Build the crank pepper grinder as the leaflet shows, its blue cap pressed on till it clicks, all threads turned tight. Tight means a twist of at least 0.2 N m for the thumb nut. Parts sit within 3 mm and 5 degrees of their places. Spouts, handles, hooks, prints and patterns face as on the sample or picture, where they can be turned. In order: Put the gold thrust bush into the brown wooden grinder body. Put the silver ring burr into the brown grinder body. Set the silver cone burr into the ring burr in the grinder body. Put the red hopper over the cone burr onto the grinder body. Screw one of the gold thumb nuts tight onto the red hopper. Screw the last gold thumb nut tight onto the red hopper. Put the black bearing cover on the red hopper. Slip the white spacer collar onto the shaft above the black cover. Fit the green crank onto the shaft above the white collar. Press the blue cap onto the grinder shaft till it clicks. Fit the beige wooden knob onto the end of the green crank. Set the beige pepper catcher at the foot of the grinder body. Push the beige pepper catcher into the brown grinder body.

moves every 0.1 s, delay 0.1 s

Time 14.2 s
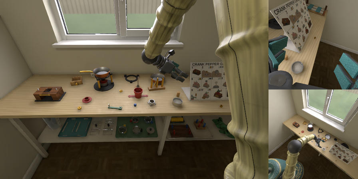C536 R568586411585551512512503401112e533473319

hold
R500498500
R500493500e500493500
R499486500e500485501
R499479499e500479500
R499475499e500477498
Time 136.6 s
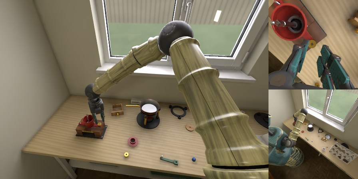C536 R441655386497600502589502545031e533526362

R539482469499483499540
R543497464500480499540
R543508463500477498530
R541516463499475498500
R539524464499475498500
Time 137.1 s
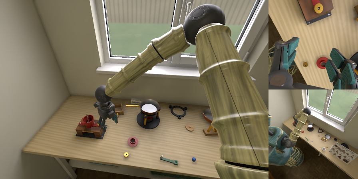C536 R462651368498600501568500573075e552515358

R537530466499476498500
R534534468500477499500
R530536470500478499500
R526534474500483499500
R521530479500487499500
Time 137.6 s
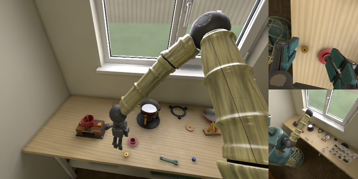C536 R480668351500600501531499595075e559520360

R516524484500492499500
R511517488500495499500
R505509494
R501502498
hold
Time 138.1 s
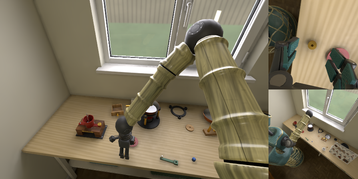C536 R487678344501600501520499598075e558525363

hold
R499508499499500500473
R499517499
R499522499499501501500
R499522499
R499518498
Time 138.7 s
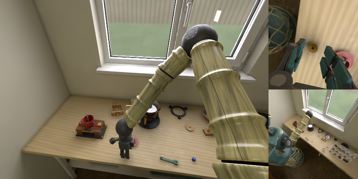C536 R487684344500600500520500598048e556530365

R499512499
R500506500
R500502500
hold
R500500500500500500469
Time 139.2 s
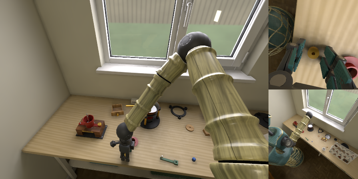C536 R486690344500600500521501598048e554535367

hold
hold
hold
hold
R499499500500500500494
hold
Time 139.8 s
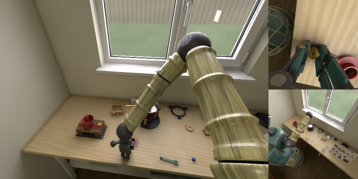C536 R486690344500600499521501598023e554536367

hold
hold
R499490500
R497480500500498500500
R488472503500493500500
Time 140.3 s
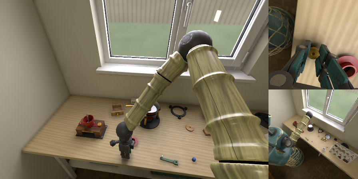C536 R486687344500600500520500598023e554534366

R477468506500489500500
R465466510500484499500
R456467513500480499500
R452469515500478500500
R451471516500476501500
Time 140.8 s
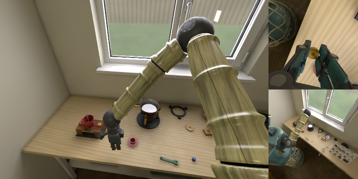C536 R469670349501600500493500600023e549523362

R452474516500474501500
R451476516500474500500
R451478517500474500500
R451480517500474501500
R452481519501473501500
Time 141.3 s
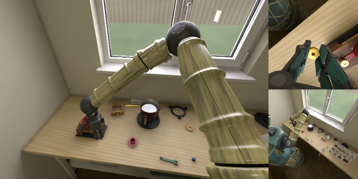C536 R443656358501600499447501585023e540526363

R452482519501473501500
R451484521501474501500
R449487523500474500500
R450491527500475500500
R452497531501477501500
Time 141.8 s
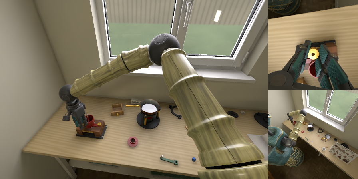C536 R416647370501600499413501550023e526536365

R459508536501479501500
R469519539501482501500
R484527536501486501500e482531501
R497530529501489501500e492525502
R505526521501493501500
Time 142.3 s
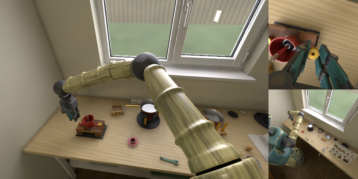C536 R400655388501600499402501518023e510554365

R507519514501496500500
R505511507501498500500
hold
hold
hold
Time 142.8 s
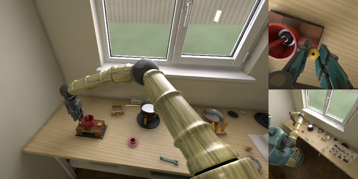C536 R402662394500600500401500513022e510560366

hold
hold
hold
R501499500
hold
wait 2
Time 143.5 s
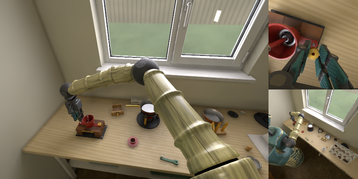C536 R402662394500600500401500513022e510560366

R500501499
R500502497
R500504496
R500504496
R500504496
R500505497
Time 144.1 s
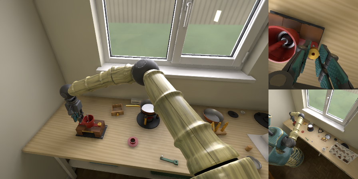C536 R402664392500600500401500513022e510561366

R500505498
R500505499
R500505500
R500506500
R500506500
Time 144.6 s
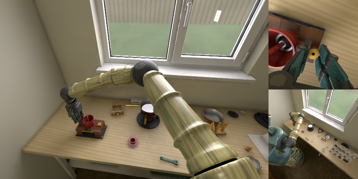C536 R402666392500600500401500513022e510562366

R500505499
R500505499
R500505499
R500506500
R500504499
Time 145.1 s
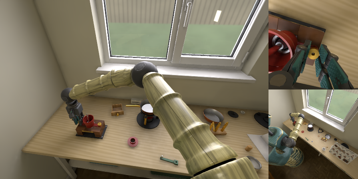C536 R402670392500600500401500513023e509564366

R500499499
R500499499500500500500
hold
hold
hold
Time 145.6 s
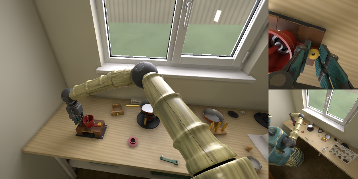C536 R402670392500600500401500513023e509564366

hold
R500499500500500498490
R500499500500504496500
R500499500500522497500
R500499500501542498500
R500499500502552499500
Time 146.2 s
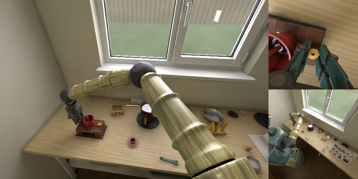C536 R402670392503600500404503526023e507564365

R500499500502553499500e491488495
R500499500502553499500
R500499500502553499500e490484493
R500499500502553499500
R500499500503553499500
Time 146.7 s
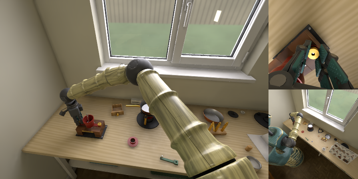C536 R402670392503600499468502595022e503558363

R500499500503553499500
R500499500503554499500
R500499500503554499500e486481489
R500499500503555499500
R500499500503547499500
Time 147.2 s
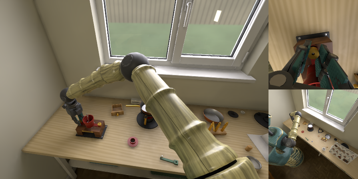C536 R402670392503600498563500578022e498551359

R500499500503533498500
R500499500502523498500
R500499500501519499500
R500499500501518499500
R500499500501518499500
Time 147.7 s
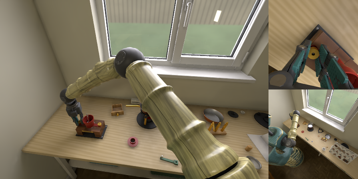C536 R402670392503600499596497527022e494546356

R500499500501527499500e488491491
R500499500502541499500
R500499499503552499500
R500499499503555499500
R500499500502553499500e478487482
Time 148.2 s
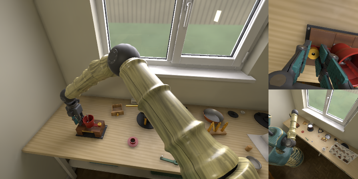C536 R402670392503600499593497465022e488541352

R500499500502549499500
R500499500502546499500e489495491
R500499500502545499500e499500499
R500499500502545499500e499500499
R500499500502542499500e501501501
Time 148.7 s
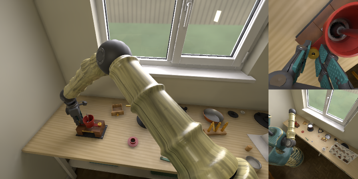C536 R402670392503600499529498404022e482537346

R500499499502538499500e506504506
R500499500502527500500e507503506
R500499500501513500500
R500499500501503500500
hold
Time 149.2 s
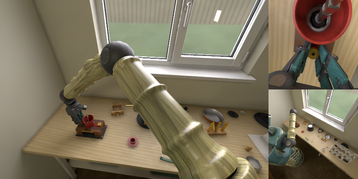C536 R402670392504600499473500404022e484539348

hold
R500499500501500500510
R500499500501500500508
hold
R500500499
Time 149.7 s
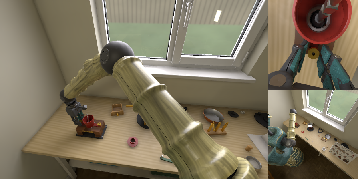C536 R402670392503600500472501404030e484538348

R500500499499487499500e511509510
R500499499498465497500e527528526
R500499500497450497500e541544535
R501500502496446499500e544554535
R501500502496446500500e533544524
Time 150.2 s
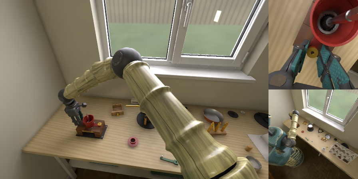C536 R402669391507600499516498401030e494549357

R500500501497447501500
R499500499497447501500
R501500500496447500500
R501500500496448500500
R500500500496449501500
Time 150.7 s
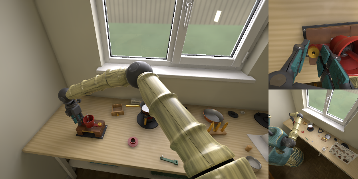C536 R402669392507600499592493460030e504563364

R499500499497449501500
R500500499497449500500
R500500500496449500500
R501500501496449500500
R501500500497449501500
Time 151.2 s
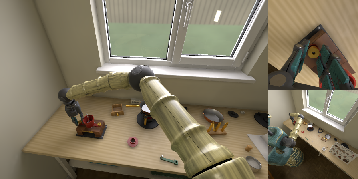C536 R402669392507600499585494552030e507569366

R500500499497449501500
R499499499496449500500
R499500500496448500500
R500500500497448501500
R500500500497449501500
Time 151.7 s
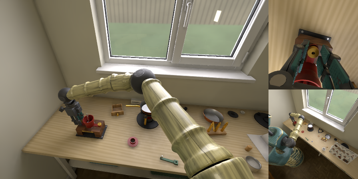C536 R402669392507600499506500600030e509573367

R501500500497449500500
R500500500496449500500
R499500500496449500500
R501500501497449500500
R501500500497449501500
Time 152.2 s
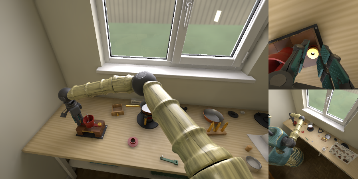C536 R402669392507600499422506562030e510576367

R500500499496449501500
R499500499496449500500
R500500500497449500500
R500499500497449500500
R500499500497449501500
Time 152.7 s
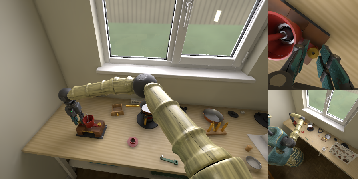C536 R402670392507600499404506472030e511579367

R501501500497448502500
R501502500498449503500
R500501500499464503500
R500500500499485501500
R500500499
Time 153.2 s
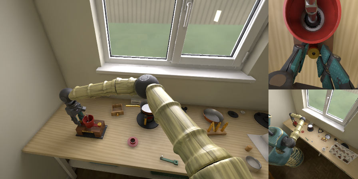C536 R402670392504600500460501408030e513581368

R500500499500500500500
hold
R500500500500500500482
hold
hold
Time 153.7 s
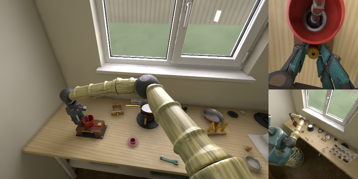C536 R402670392504600500463501407028e513581368

hold
hold
R500500500501515500500
R500500500502536500500
R500500500502548500500
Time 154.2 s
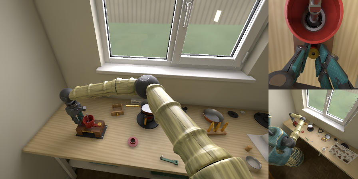C536 R402670392504600499455501411022e513581368

R500500500502550499500
R500500500502551499500
R500500500503551499500
R500500500503551499500
R500500500502551499500
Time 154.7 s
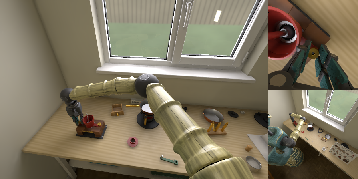C536 R402670392503600499402503482022e513579368

R500500500502551499500
R500500500502551499500
R500500500502551499500e492487498
R500500500502551499500
R500500500502551499500
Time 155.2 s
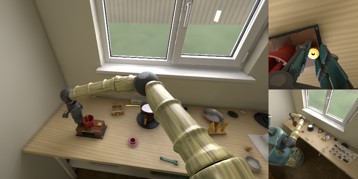C536 R402670392503600499429503570022e512576368

R500500500502550499500
R500499500502550499500
R500499500503551499500
R500499500503551499500
R500499500503551499500
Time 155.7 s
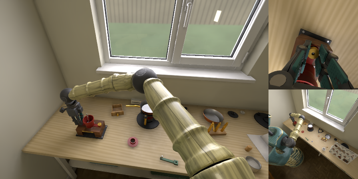C536 R402670392504600499515501599022e510572367

R500499500503551500500
R500499500503551499500
R500499500503552499500
R500499500503553499500e493487496
R500499500503553499500
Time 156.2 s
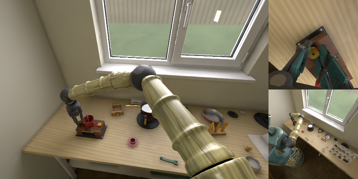C536 R402670392503600499590498544022e508567366

R500499500502553499500
R500499500502553499500
R500499500502554499500
R500499500503554499500e489485494
R500499500503553498500e486483492
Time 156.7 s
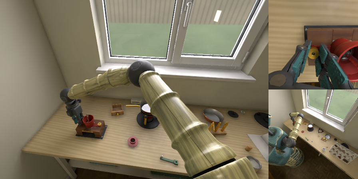C536 R402670392503600499586497449022e505561364

R500499500502553499500e482477489
R500499500502554499500
R500499500502542499500
R500499500502521499500
hold
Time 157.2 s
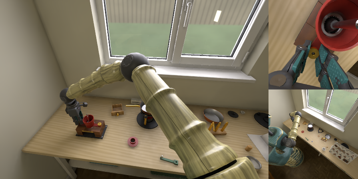C536 R402670392504600499510499400022e499552360

R500499500501500500500
hold
R500499500501500500510
R500499500501500500508
hold
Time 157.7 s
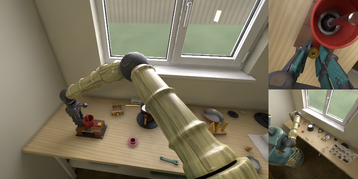C536 R402670392504600499505499400025e498551360

hold
R500500500499488499500
R500499500498467498500
R500499500497452498500
R500499500497447499500
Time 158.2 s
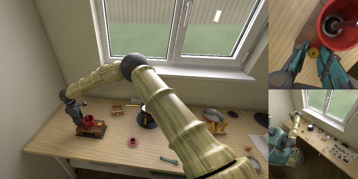C536 R402669392505600499527498404030e499553360

R500499500497447500500e511517508
R501500500497447500500
R501500501496447500500
R500500500496447500500
R499500500496447501500
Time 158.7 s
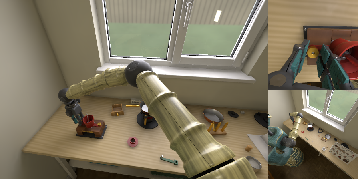C536 R402669392507600499595493470030e503561364

R500500499496447501500
R500500500497447501500
R500500500497447500500
R500500500497447500500
R501500501496448500500
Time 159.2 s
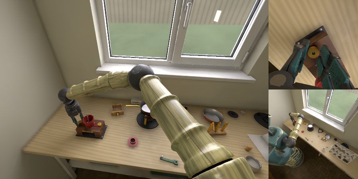C536 R402669392507600499577495564030e506567366

R501500500496449500500
R500500500497449501500
R499500499497449501500
R500500499497449500500
R500500499496449500500
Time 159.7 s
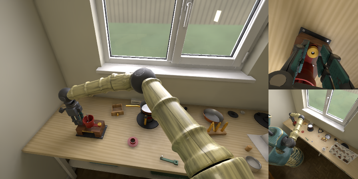C536 R402669392507600500492501600030e509572367

R500500500496449500500
R500500500497450500500
R501500501497450500500
R501499501496449501500
R501500500496449501500
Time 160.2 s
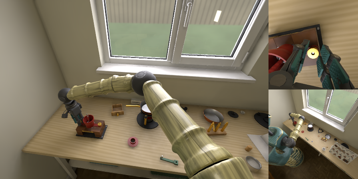C536 R402669392507600499414506551030e510575367

R500500499497449500500
R499500499497449500500
R499499500497449500500
R500500500497450500500
R501500501497450501500
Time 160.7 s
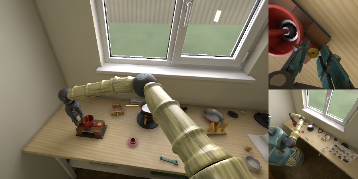C536 R402669392507600499409506459030e511578368

R501501500497449503500e509511503
R501501500498457503500
R501502500499476502500
hold
R499500499
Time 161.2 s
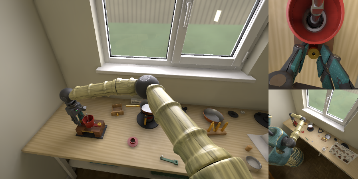C536 R402670392504600500463501407030e513581368

hold
hold
R500500500500500500482
hold
hold
